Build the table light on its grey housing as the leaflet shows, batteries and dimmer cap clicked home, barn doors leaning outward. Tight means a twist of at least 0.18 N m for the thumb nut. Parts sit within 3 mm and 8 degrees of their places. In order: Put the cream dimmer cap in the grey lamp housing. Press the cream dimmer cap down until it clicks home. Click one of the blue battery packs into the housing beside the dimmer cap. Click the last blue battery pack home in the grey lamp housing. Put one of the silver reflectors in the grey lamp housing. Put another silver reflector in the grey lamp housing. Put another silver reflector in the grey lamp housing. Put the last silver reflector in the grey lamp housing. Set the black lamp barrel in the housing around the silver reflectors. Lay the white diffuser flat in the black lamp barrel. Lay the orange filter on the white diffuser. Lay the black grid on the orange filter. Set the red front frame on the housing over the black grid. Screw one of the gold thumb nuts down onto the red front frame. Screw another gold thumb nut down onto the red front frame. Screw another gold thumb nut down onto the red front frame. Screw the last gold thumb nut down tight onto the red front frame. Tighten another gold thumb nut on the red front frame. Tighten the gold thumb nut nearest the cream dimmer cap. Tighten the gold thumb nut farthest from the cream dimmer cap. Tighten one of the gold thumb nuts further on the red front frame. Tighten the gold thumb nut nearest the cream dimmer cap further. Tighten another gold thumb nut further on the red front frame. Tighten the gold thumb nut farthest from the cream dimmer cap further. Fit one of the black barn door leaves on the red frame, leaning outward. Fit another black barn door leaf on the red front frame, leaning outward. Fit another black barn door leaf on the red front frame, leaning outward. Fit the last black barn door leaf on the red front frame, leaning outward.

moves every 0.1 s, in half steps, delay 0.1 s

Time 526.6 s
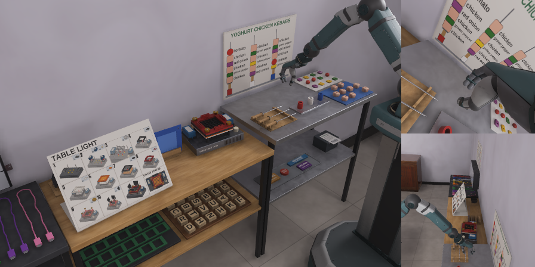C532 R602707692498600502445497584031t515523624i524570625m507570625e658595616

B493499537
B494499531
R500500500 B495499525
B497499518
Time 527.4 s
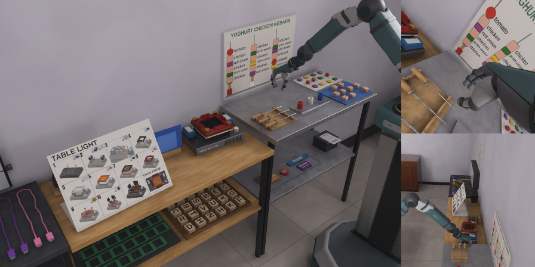C532 R590707680498600502435497576031t515523624i524570625m507570625e655595611

B524499502
B533500504
B542500506
B550500505
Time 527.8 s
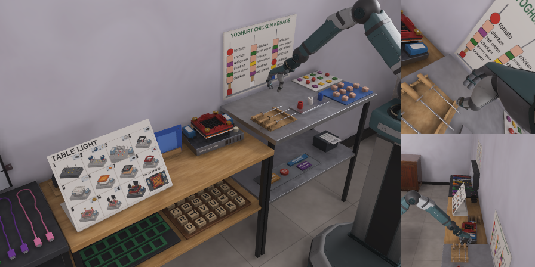C532 R582707674498600502435497576031t515523624i524570625m507570625e649595606

B557500504
B562501505
B567501505
B570501503
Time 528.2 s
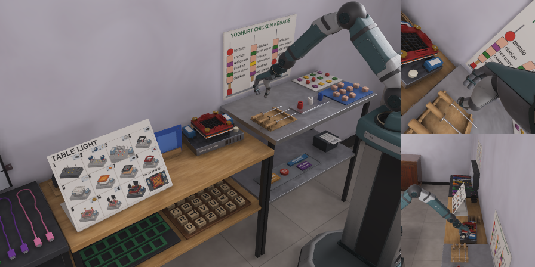C532 R560707656498600502435497576031t515523624i524570625m507570625e624595587

B571501501
B571501501
B570501500
B567501500
